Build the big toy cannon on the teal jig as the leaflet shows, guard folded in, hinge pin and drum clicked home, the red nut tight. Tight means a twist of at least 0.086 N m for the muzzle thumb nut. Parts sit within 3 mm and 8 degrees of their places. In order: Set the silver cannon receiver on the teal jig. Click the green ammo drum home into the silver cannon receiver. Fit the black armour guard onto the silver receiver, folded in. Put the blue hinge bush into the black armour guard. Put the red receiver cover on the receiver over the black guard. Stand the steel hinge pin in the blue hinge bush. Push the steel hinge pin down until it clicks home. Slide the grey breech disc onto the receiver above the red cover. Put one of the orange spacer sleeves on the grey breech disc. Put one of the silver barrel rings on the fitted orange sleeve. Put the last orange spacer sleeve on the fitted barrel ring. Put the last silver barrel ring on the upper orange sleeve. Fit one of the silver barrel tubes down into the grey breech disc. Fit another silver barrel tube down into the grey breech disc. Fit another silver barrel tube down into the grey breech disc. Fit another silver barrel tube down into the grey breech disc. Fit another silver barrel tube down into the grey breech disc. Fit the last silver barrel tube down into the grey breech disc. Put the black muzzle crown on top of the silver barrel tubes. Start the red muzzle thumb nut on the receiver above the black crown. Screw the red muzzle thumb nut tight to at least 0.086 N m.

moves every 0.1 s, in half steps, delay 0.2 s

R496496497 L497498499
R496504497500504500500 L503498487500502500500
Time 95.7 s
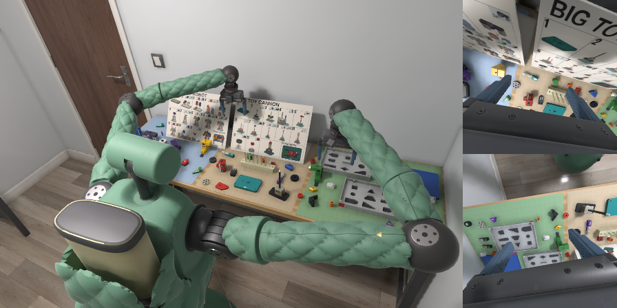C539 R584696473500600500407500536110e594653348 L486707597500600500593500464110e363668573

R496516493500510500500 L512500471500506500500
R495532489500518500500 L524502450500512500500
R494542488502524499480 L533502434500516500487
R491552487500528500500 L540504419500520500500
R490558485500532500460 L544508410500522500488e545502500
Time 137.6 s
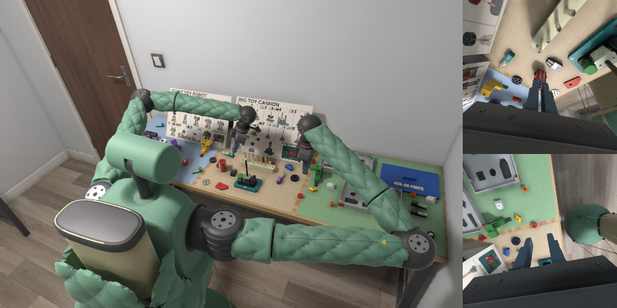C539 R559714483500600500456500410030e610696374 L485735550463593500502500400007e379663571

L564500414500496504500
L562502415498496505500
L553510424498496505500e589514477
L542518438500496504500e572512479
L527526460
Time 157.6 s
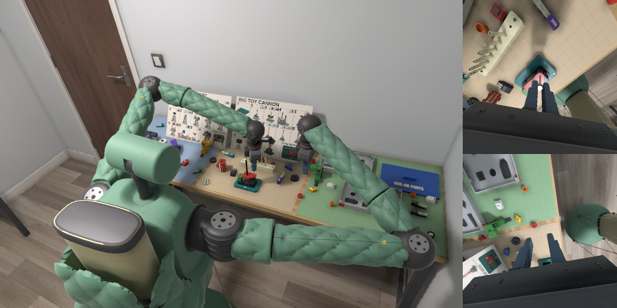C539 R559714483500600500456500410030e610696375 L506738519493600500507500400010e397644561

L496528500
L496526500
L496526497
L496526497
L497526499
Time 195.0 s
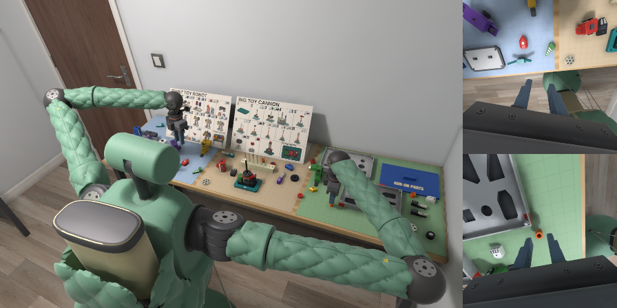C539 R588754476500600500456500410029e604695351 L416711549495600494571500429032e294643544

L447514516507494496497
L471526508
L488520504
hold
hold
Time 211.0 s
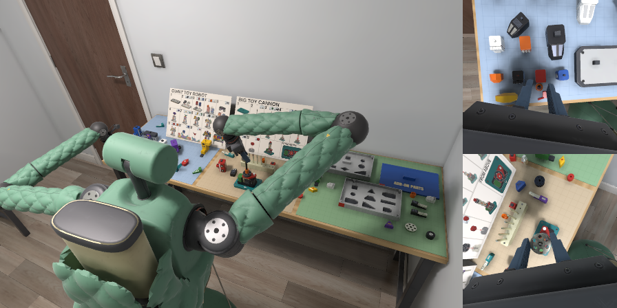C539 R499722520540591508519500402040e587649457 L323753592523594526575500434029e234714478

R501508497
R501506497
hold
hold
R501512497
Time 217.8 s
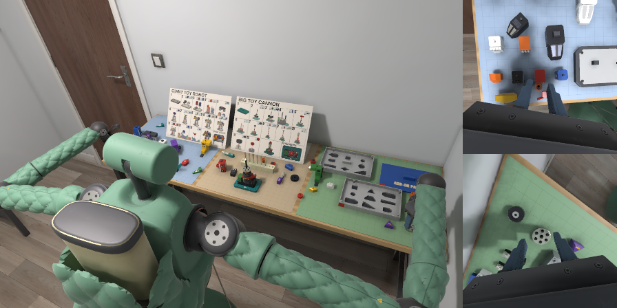C539 R658758440500600500405500468054e594713332 L324753591523594526575500434029e234713478

hold
L499508498
L499518498
L497526499498500501500
L497528499
L499524498
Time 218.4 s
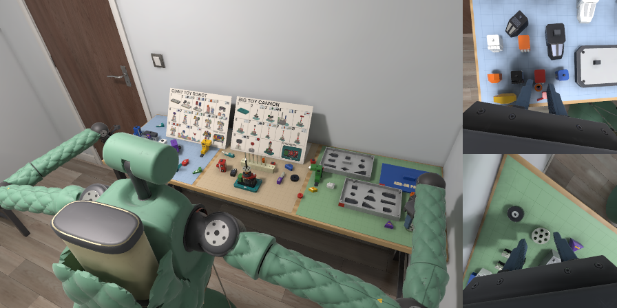C539 R658757440500600500405500468054e594713332 L324755591523594526575500434029e234713478

L499518498
R497496499 L497508499e501490506
L498502501e498486505
Le501494506
hold
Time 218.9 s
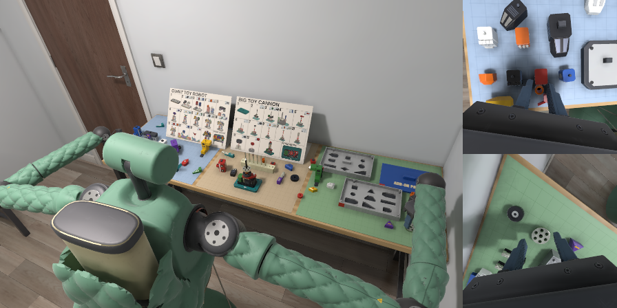C539 R657757440500600500405500468054e594713332 L323761591522594525575500434029e234712478

hold
L498502496500500500482
hold
hold
hold
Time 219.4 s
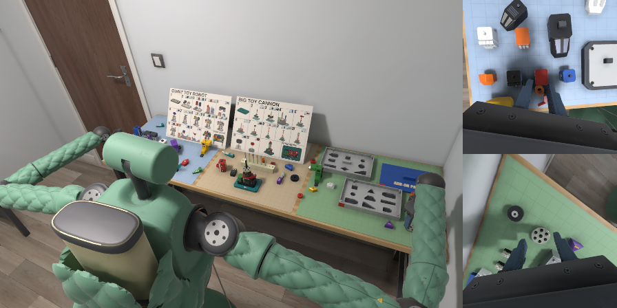C539 R657757440500600500405500468054e594713332 L324761591522594525575500434029e234711478

L497494499
L497478499
L497456499
L498420501
L500382500
L501490493502500499500
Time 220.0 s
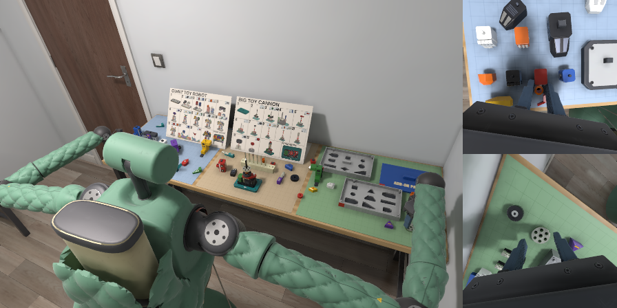C539 R657757441500600500405500468054e594713332 L324761591521595523575500434025e234711479

hold
hold
hold
hold
hold
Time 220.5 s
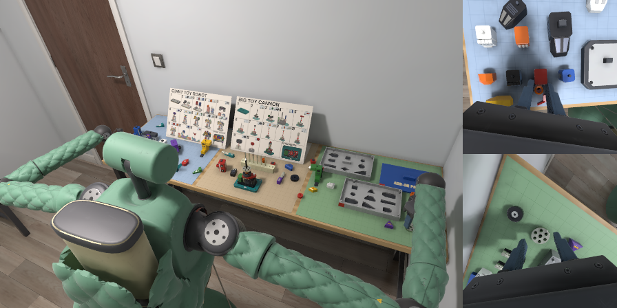C539 R657757440500600500405500468054e594713331 L324761591520595522576499435025e234709480

L499492494
L500494496
L501494497
L500496500
hold
L499498498
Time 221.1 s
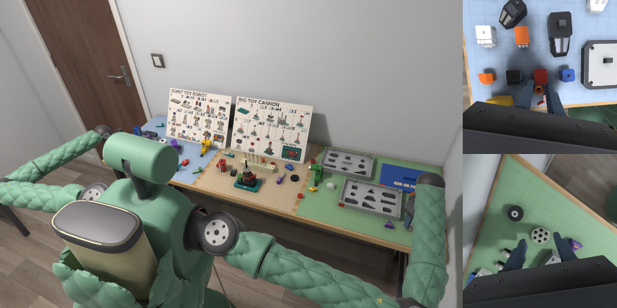C539 R657757440500600500405500468054e594713332 L324761591520595522576499435025e234709480

hold
hold
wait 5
L499498498500500500510
L499498498500500500506
hold
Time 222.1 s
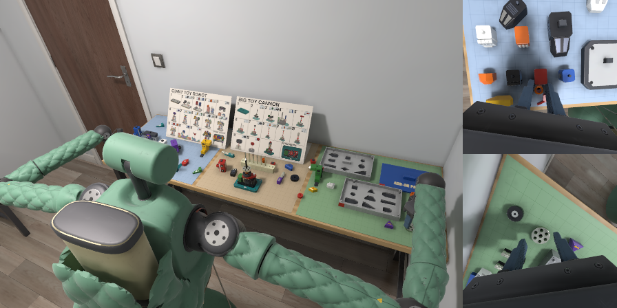C539 R657757440500600500405500468054e594713332 L324761591520595522576499435025e234709481

hold
hold
L500496500496498502500
L500494500492496506500
L499494498488492508500
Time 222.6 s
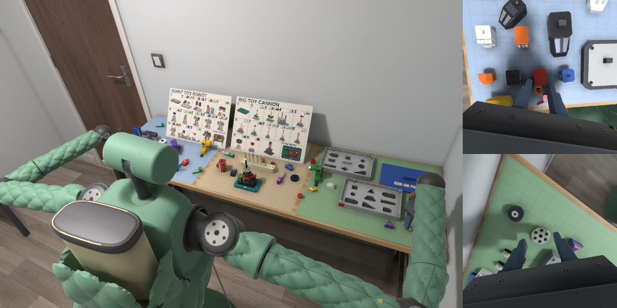C539 R657757440500600500405500468054e594713332 L324761591520596522576499435031e234709481

L495496496485490510500
L494496492484488513500
L494496492482486514500
L493496495483486511500
L495498496485488510500
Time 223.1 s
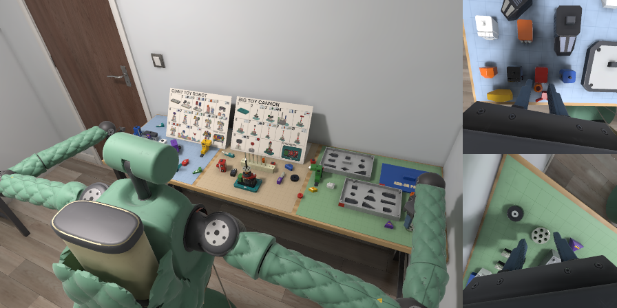C539 R657758440500600500405500468054e594713332 L323760590509599511581499442031e236704488

L495498496487492509500
L495498496492494506500
L496498497
L499498498498500501500
hold
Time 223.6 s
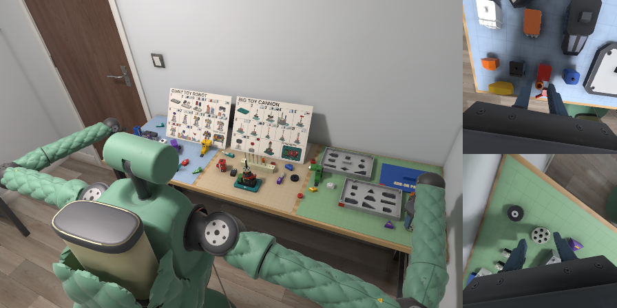C539 R657758440500600500405500468054e594713332 L322760589500600500586500450031e239700495

hold
L497498499
hold
hold
L499498498
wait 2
L495500498
hold
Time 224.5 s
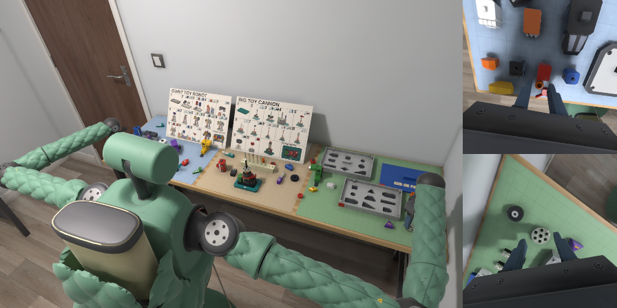C539 R657757440500600500405500468054e594713332 L322760589500600499586500449031e239700495

hold
L499500498
L499502498
L499504498502498499500
L496504497
